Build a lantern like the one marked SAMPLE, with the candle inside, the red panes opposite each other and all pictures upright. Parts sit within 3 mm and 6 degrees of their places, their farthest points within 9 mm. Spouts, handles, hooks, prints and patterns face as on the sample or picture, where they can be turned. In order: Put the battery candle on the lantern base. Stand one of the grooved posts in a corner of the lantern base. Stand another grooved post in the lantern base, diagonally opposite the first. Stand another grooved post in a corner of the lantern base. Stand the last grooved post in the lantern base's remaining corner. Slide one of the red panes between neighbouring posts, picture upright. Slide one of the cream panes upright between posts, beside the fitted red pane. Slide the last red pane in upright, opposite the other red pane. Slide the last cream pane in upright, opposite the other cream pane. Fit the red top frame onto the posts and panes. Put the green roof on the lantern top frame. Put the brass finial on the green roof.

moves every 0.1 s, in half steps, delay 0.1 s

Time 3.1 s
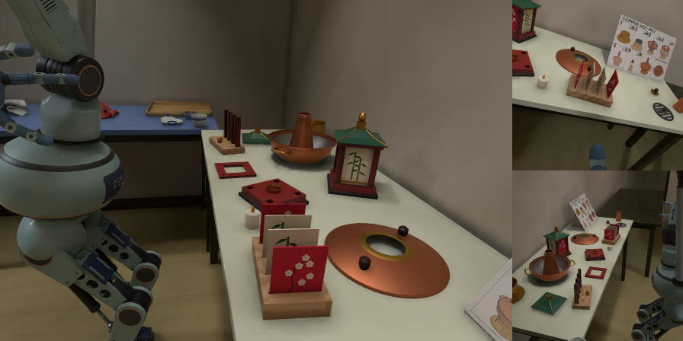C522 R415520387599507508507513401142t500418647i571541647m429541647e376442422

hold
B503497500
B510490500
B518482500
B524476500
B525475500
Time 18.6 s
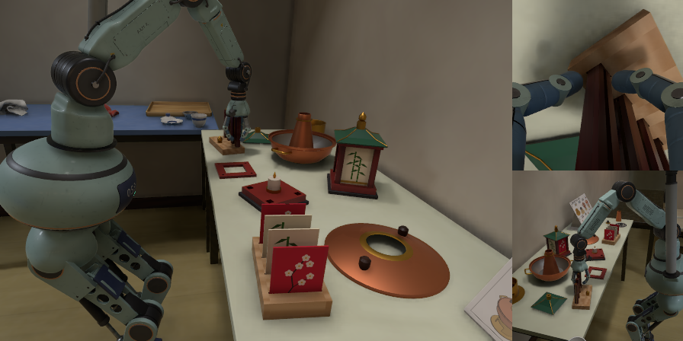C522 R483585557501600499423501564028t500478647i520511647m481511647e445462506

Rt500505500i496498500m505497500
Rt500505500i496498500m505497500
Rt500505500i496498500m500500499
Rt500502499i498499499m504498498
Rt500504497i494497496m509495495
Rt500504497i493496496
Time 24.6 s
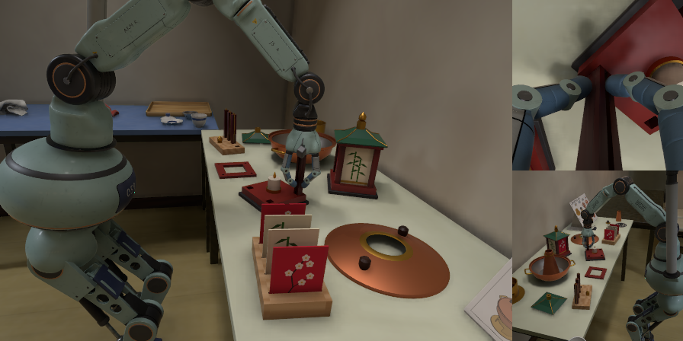C522 R532585452501600500423501563015t500486646i514508646m486508646e466465456

R500534500501500502500
hold
hold
R498524501t500502499i496498498m504497498
R498512501t500499500i499500500m501500500
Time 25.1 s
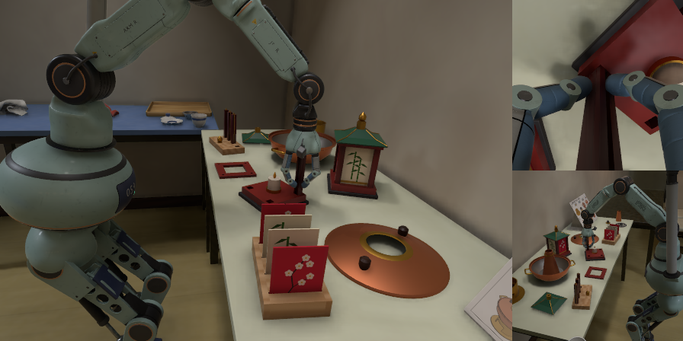C522 R532585452501600500423501563015t500486646i515508646m486508646e466465456

R498498501t500498500i502501500m498501500
R500480500t500496500i504502500m497502500
R500446500t500494500i505503500m495503500
R497416499t500494500i504503500
R497400499i502502500
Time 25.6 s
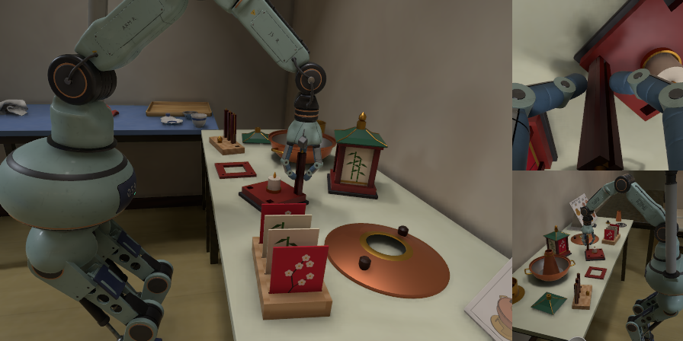C522 R532576452500600500423500563025t500480646i519510646m482510647e463462456

R498398504
R487416528501500494500
R474438555500500486500
R462466577501500480500
R453488590503502479500
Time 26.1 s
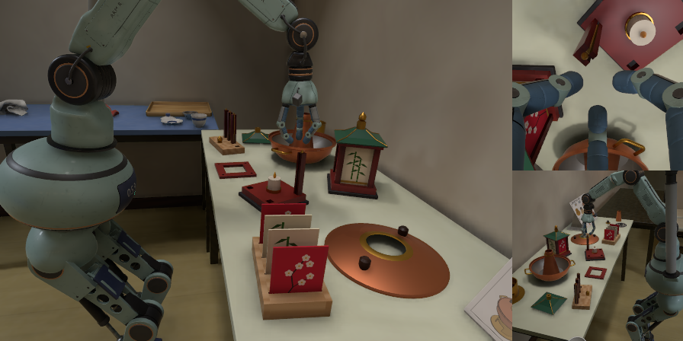C522 R528554460508600500423506563029t500477646i520511646m480512647e450449459

R452498595506502480500
R452500595509500480500
R453498593509500485500
R454498594510500486500
R455500593511500491500
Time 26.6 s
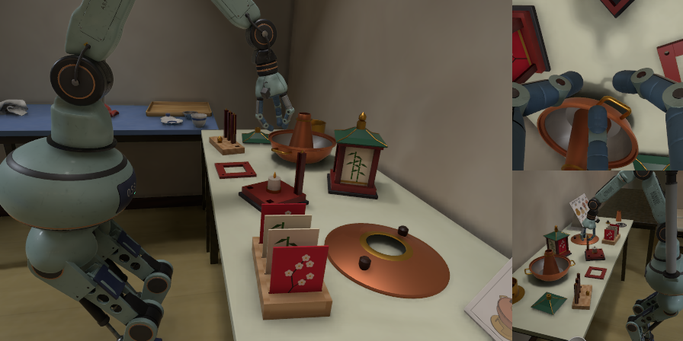C522 R516553486526596506426516565030t500477646i520512646m480512647e434439465

R454500594512500492500
R454498594511500498500
R454498594510500501500
R455498596508500505500
R455498596505500508500
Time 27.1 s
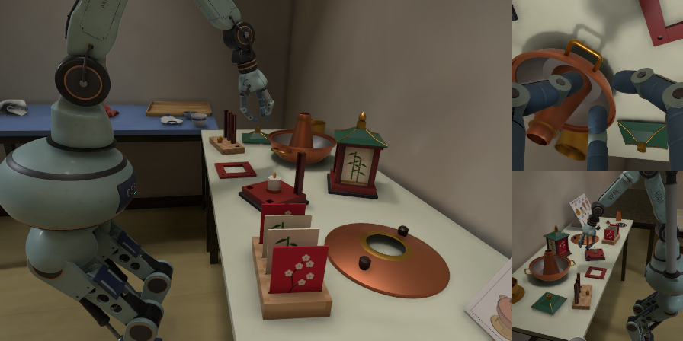C522 R503552513531594514427514567030t500477646i520512646m480512647e427436470

R458498597503500512500
R456498598503498515500
R457498595498500516500
R458498597495500518500
R456498598493500519500
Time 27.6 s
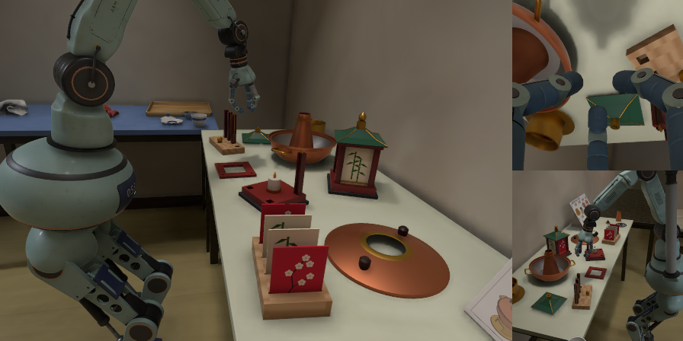C522 R491552539519597513426505567030t500477646i520512646m480512647e429439479

R456498598489500519500
R456500598486500519500
R461508590485502517500
R470524567489502512500
R483538537494500506500
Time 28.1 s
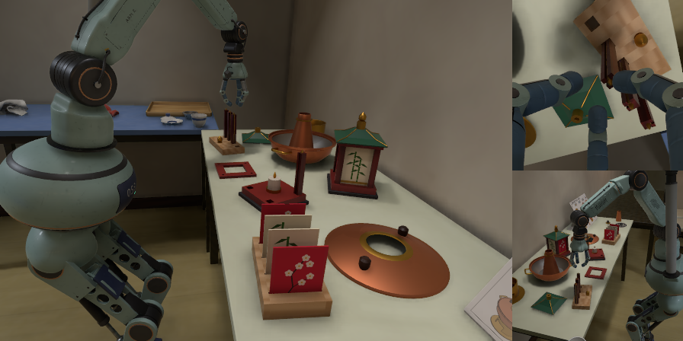C522 R479553565503600501426502567030t500477646i520512646m480512647e434449498

R494528513
R499510503501500502500
hold
hold
R500520500
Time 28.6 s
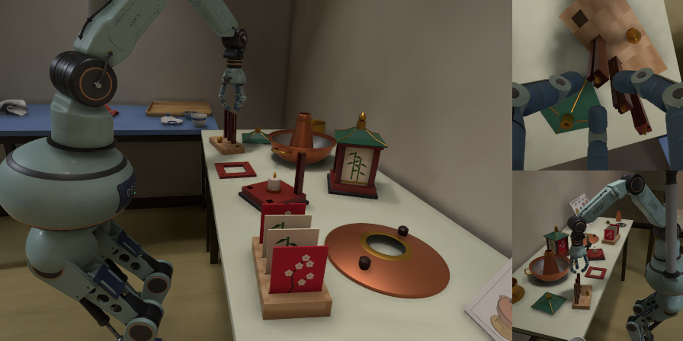C522 R478557568501600499426501567030t500477646i520512646m480512647e436453503

R500544500
R501570502
R500586500
R500586500
R500580500
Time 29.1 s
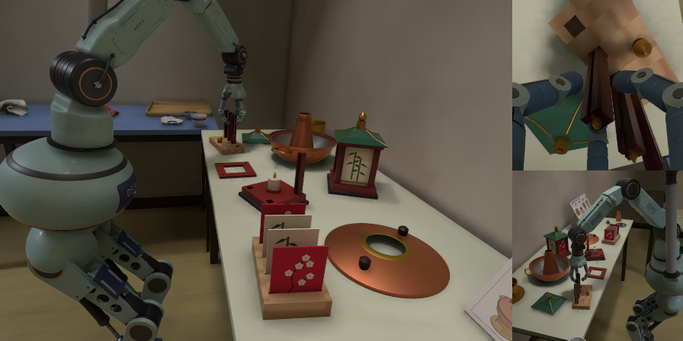C522 R478574568501600499426501567030t500477646i520512646m480512647e439459508

R502560499
R502538499
R500516500
R500504500
hold
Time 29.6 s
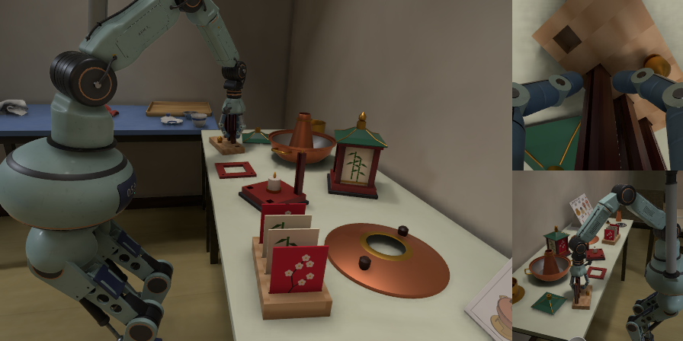C522 R478585568501600499426501567030t500477646i520512646m480512647e443465512

hold
Rt500504501i496498501m505497500
hold
Rt500504500i496498500m505497500
Rt500506500i495497500m505497500
Rt500506500i495497500m501499500
Rt500505500i495497500m500500499
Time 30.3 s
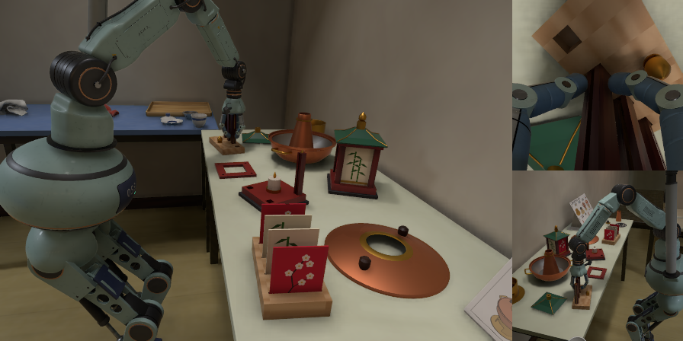C522 R478585568501600499426501567019t500482647i516509647m485509647e443465512

Rt500502499i497498498m505497498
Rt500505497i493496496m510494496
Rm511494496
Rt500504498i494497497m508496497
Ri494498497
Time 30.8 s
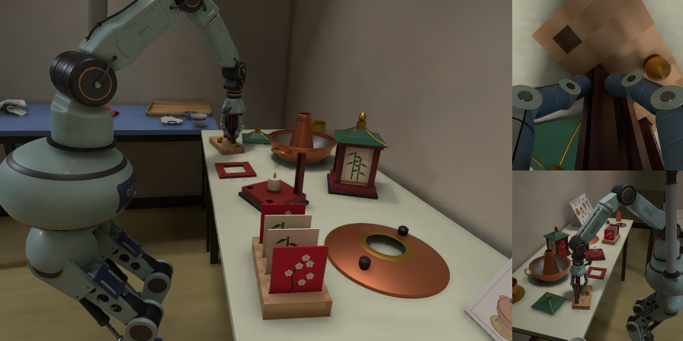C522 R478585568501600499426501567015t500485647i514508647m486508647e443465512

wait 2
R500476500
R501450497i493498497m508495496
R501432480503500498500t500505498
R506430458507500496500
R514454429509500492500
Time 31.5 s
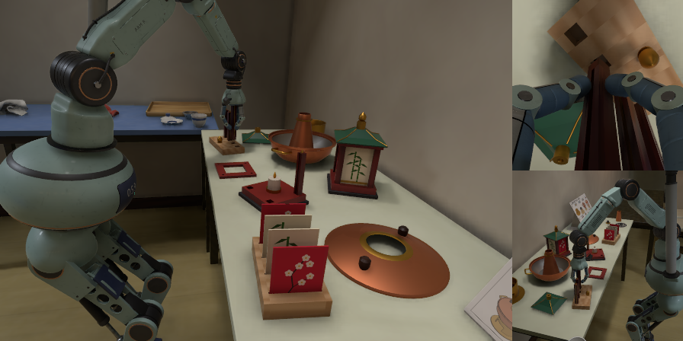C522 R478574565502600501426501567015t500485647i514508647m486508647e440459508

R518484407511498488500
R521498396510498486500
R520500394508498487500
R518500395506498487500
R517500398504498488500i492497496m509495495
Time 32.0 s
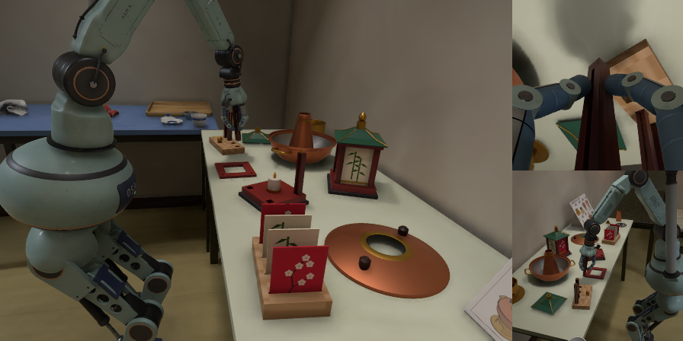C522 R483570539513598511425502566015t500485647i514508647m486508647e436446489

R519500397501498490500t500506497i491497496m510494495
R521500396496500491500
R520500399494500494500m509495495
R520500399493498497500
R521500396491498501500
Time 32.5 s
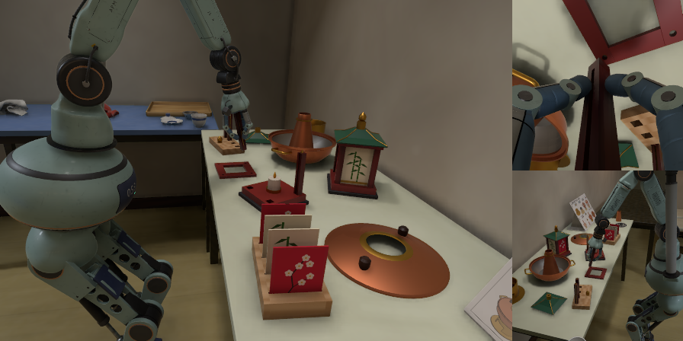C522 R488570510521597511424508565015t500485646i514508647m486508647e432440475

R520500399489500502500
R520500399489500505500
R522500398489498509500
R523500399490498514500
R523500399491500515500
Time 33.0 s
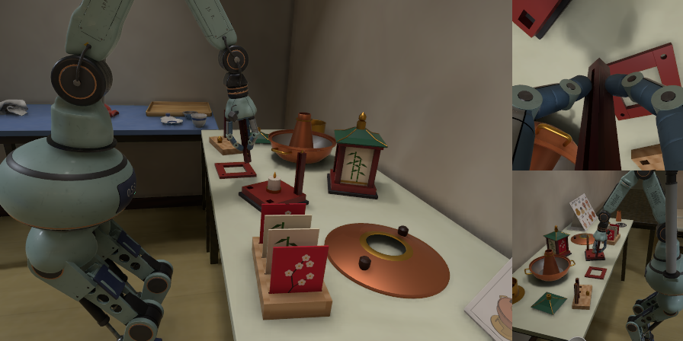C522 R494570482515599504423509563015t500485646i514508647m486508647e433439466

R525502398492500517500
R522508405495498518500
R515526431497498514500
R508538461498500508500
R503528486498500504500
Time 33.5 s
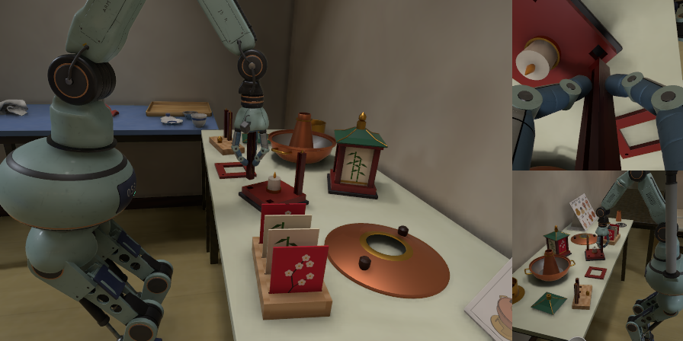C522 R498574458501600500421500562015t500485646i514508647m486508647e442443459

hold
R501500502
hold
R500502500
R498510501502502499500
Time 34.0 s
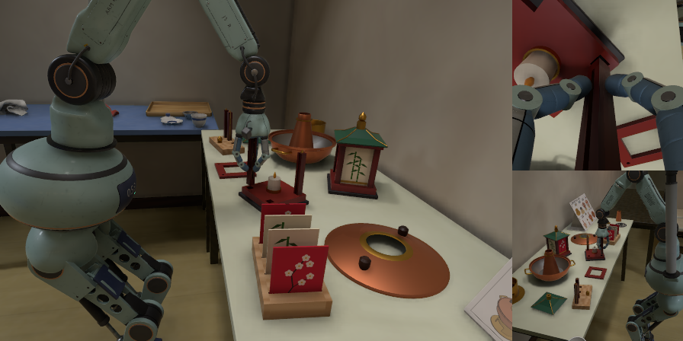C522 R499577458500600500421500562015t500485646i514508647m486508647e445445459

R498518501502504499500
R499520503
R499518503502500499500
R500512500
hold
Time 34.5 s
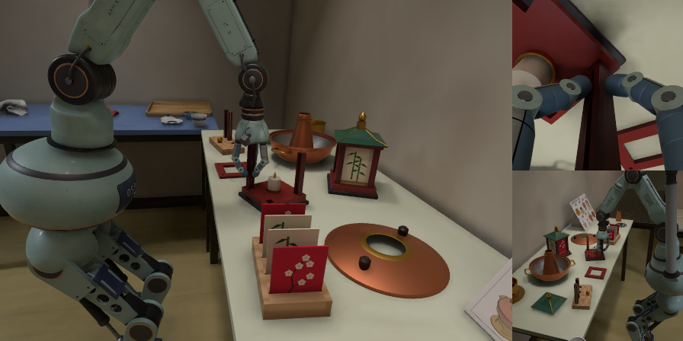C522 R498581458500600501422500563015t500485646i514508647m486508647e447447459

hold
R500512500
R500520500
R500524500
R500526500
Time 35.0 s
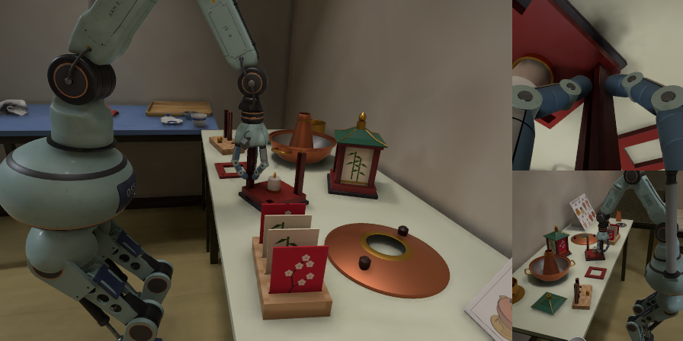C522 R498583458501600501422500563015t500486646i514508647m486508647e449448458

R500526500t500505498i491498496
R500530500i492495496
R500532500
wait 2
R500522500t500502499i496498498m505497498
R500510500t500501500i499500500m501500500
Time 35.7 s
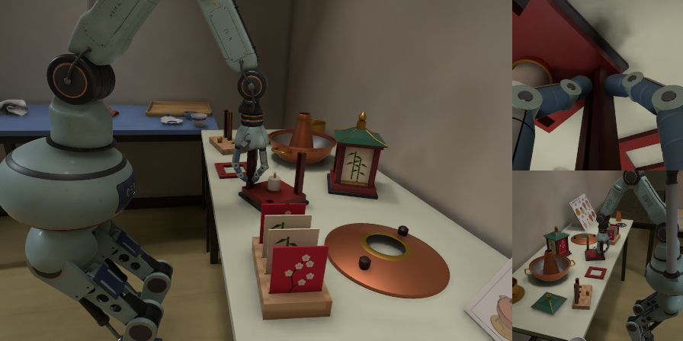C522 R498584458501600501422500563015t500486646i514508646m486508647e450449458

R500496500t500498500i502501500m498501500
R500476500t500496500i503502500m497502500
R500442500t500493499i506503499m495503499
R498414501t500493500i505503500
R498400501t500496500i503502500
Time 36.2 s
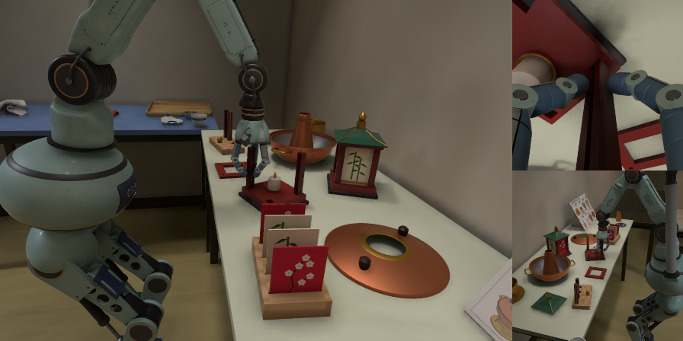C522 R498578458501600501422500563023t500481646i517510646m483510647e445446458

R498398504500500500500
R494408520500502496500
R489420545501502490500
R482454571504502483500
R478482591506502480500m501500500
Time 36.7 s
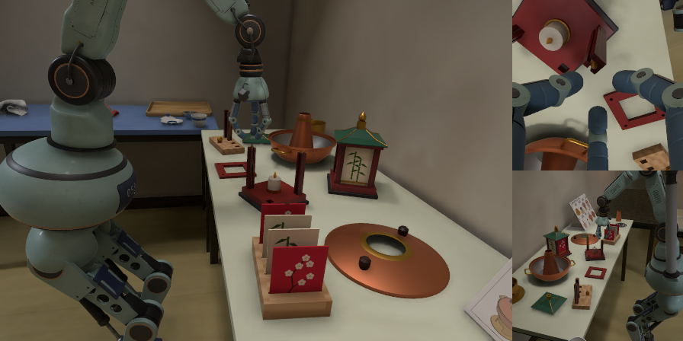C522 R497552463505600501423503564030t500477646i520511646m480512646e426435460

R476498599509502480500
R477502601511502481500
R479502600514502484500
R477502601513502487500
R475502602513502491500
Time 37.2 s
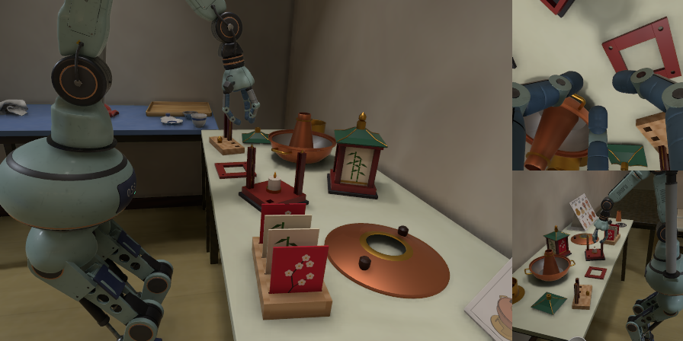C522 R492550489524597508426513566029t500477646i520511646m480512646e415432462

R477502601516502495500
R479504600513502499500
R479504600511500502500
R478502602509500506500
R478502602505502508500
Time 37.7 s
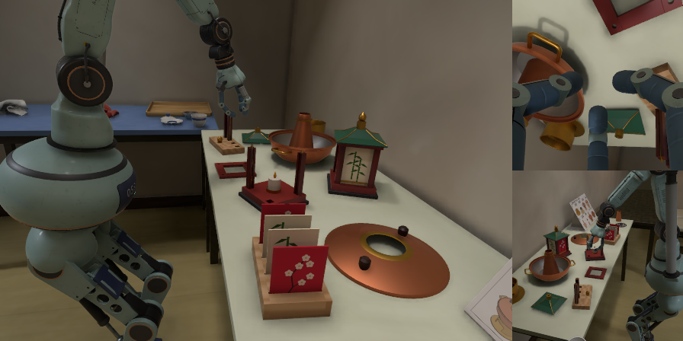C522 R486550517528594517428509569029t500477646i520511646m480512646e417433467

R480502601503502512500
R479502604500502514500
R480502601495502515500
R480502601494500516500
R480500601490502518500
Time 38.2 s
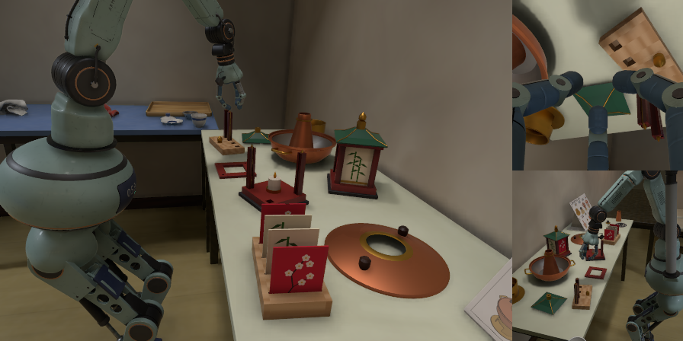C522 R480551545518597516429501570029t500477646i520511646m480512646e425438480

R480502601488502518500
R479504604485502517500
R481510596484502515500
R486526566488502510500
R492538536494502506500
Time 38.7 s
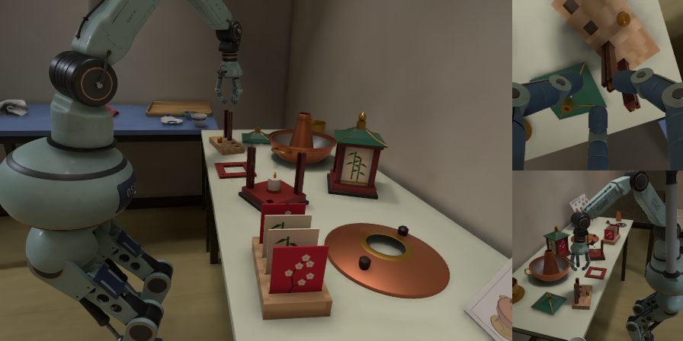C522 R474552573503600502431500572029t500477646i520511646m480512646e433451503

R498528516
hold
hold
hold
R500520500
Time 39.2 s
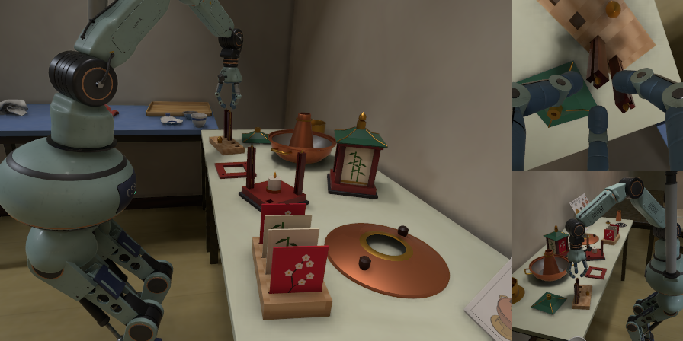C522 R473557578500600500431500573029t500477646i520511646m480512646e435457509

R501546502499502498500
R501570502
R501584502
R502588499
R500580500
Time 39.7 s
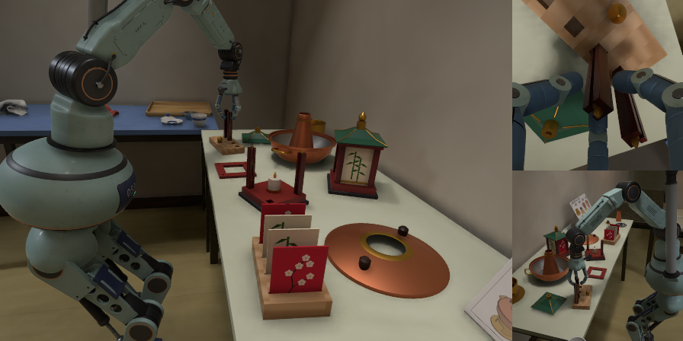C522 R473571578501600499432501573029t500477646i520511646m480512646e438462513

R500560500
R500538500
R500516500
hold
hold
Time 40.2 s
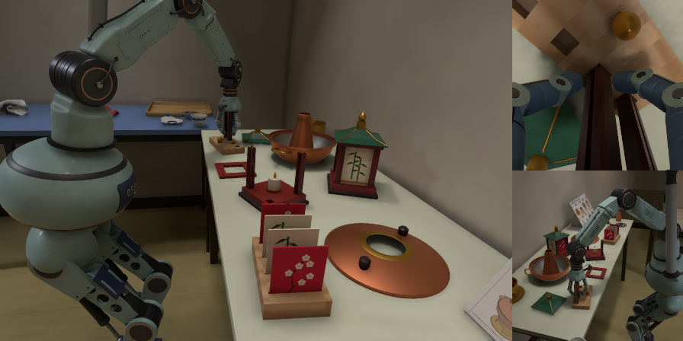C522 R473585578501600499432501573029t500477646i520511646m480512646e440469518

hold
Rt500504500i496498500m503498500
hold
Rt500504500i496498500m503498500
Rt500504500i496498500m504498500
Rt500504500i496498500m503498500
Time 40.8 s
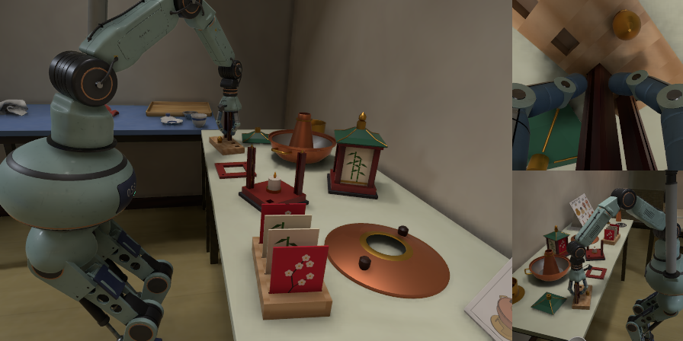C522 R473585578501600499432501573021t500482646i516510646m483510646e440469518

Rt500504500i496498500m504497500
Rt500504500i500499500m499500500
R500502500t500501499i497498498m503498498
Rt500504497i492496496m507496496
Rt500505497i491495496m509495496
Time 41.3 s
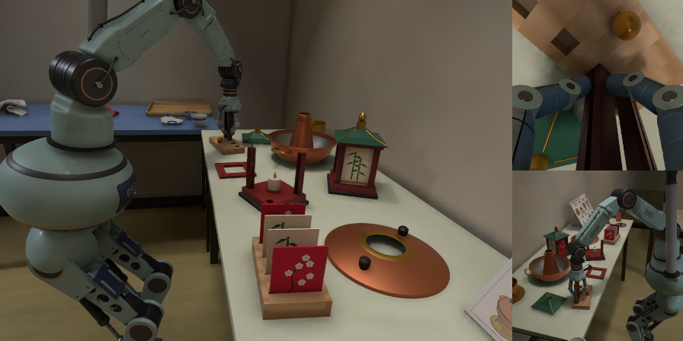C522 R473585578501600499432501573017t500485646i514508647m485509646e440469518

Ri492496496
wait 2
R500476500t500504498
R500448500
R501422494502502499500
R504406488503504498500
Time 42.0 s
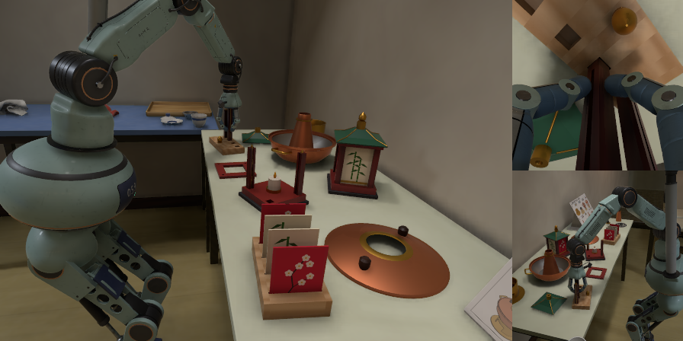C522 R473580578501600499432501573015t500485646i514507646m485508646e439466516

R511406469507510496500
R520416449510518493500
R530438428515526490500
R536462412518532488500
R538482404520536487500
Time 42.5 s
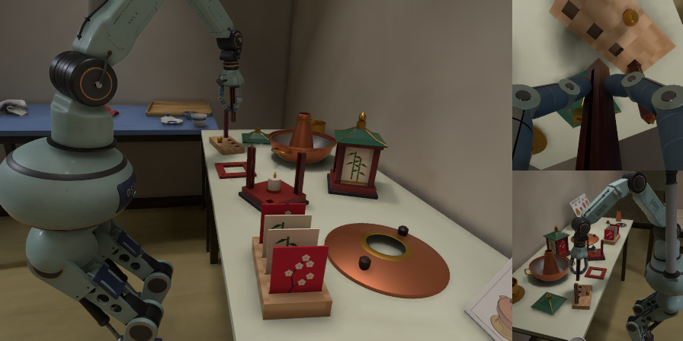C522 R477558567507599508442498582015t500485646i514507646m485508646e434449499

R539496401518536488500
R540500403515536490500
R540500403513536491500
R540500403510536493500
R541500405507536496500
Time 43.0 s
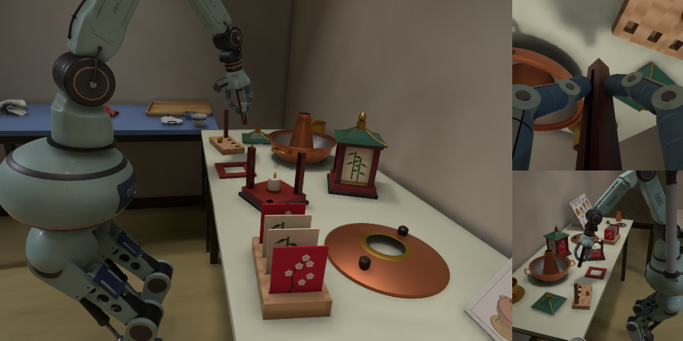C522 R487555544521596519469488594015t500485646i514507646m485508646e429439480

R541500405503536498500i492498496
R541500405501536502500
R542500406500534504500
R542500406498534508500
R542498406497536514500
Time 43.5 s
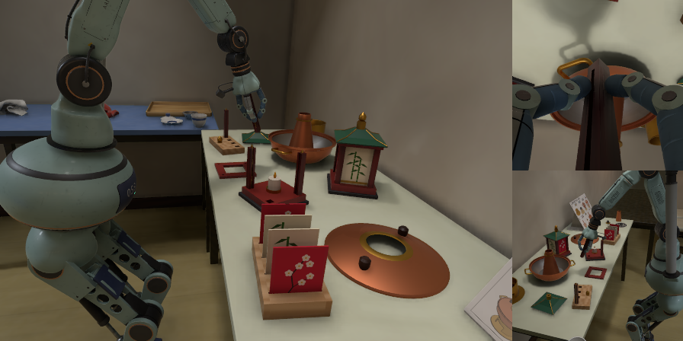C522 R500555514528595515505482598015t500485646i514508646m485508646e427437471

R542500406495536518500
R542502406493536519500
R543504405494536520500
R543518408494536523500
R538536416494532523500
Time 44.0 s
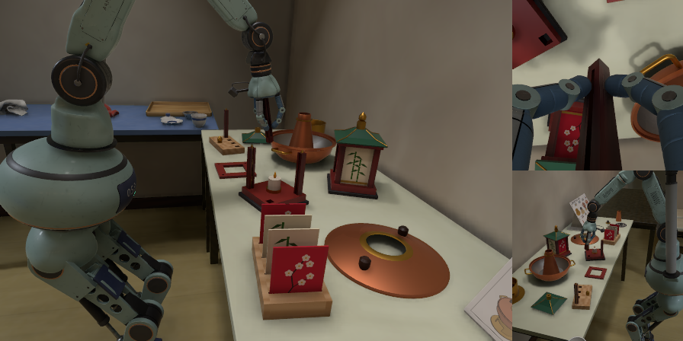C522 R511556488516599504541490591015t500485646i514508646m485508646e435440467

R532562432496526519500
R523578451497520514500
R513576472497512507500
R505560490498504501500
R501534497
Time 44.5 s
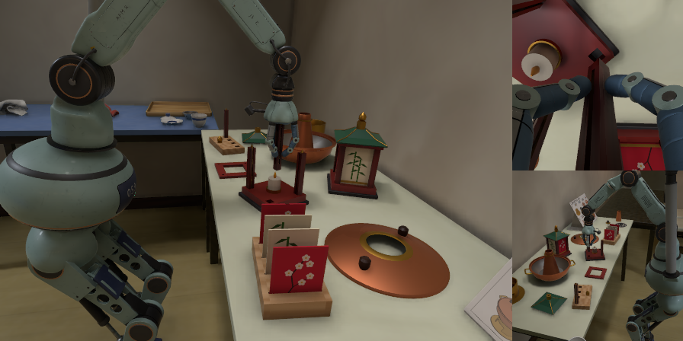C522 R518572471500600499561501580015t500485646i514508646m485508646e453452464

R500510500500500500500
hold
hold
R500510500499502498500
R500520500
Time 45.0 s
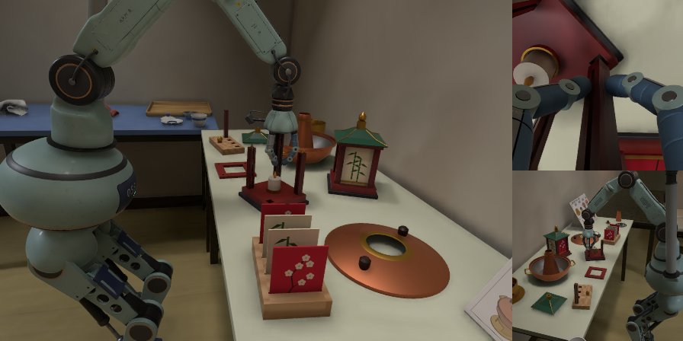C522 R518577471499600499561501579015t500485646i514508646m485508646e455454464

R500522500500502500500
R500518500i492497497m509497496
R500510500
R500506500
hold
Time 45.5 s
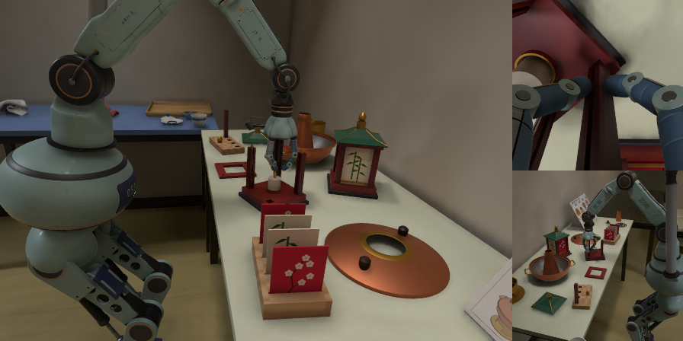C522 R518581471500600499562501578015t500485646i514508646m486509646e457456465

hold
R500514500
R500522500
R500528500
R500528500
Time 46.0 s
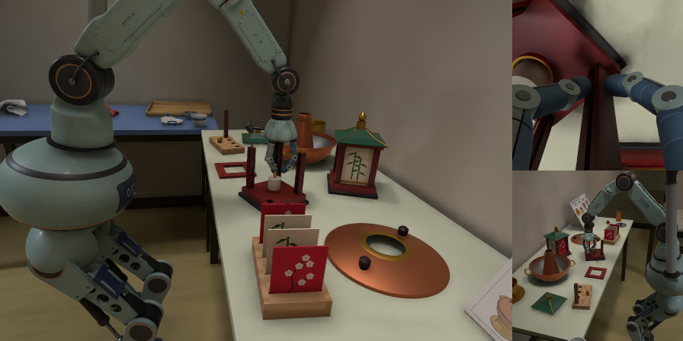C522 R518583471500600499562501578015t500485646i514508646m486509646e458457465

R500528500
R499534498500500500500i493496496m506496497
R499534498
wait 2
R497524499t500502499i496498499m503498499
R497512499t500501500i499500500m500500501
